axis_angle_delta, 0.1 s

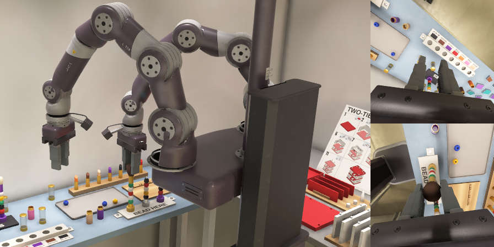R 370 57 163, 0 0 -100, 100 -6 0, 33. L 395 311 241, -1 -1 -100, -34 94 0, 26. Base. Camera -883 1168 902, 64 -69 -33, -72 -69 5

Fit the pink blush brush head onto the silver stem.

right position: 0.0 0.0 0.0; rotation: -0.03 0.04 -1.00 5.8; gripper: 2.9
left position: 0.0 0.0 0.0
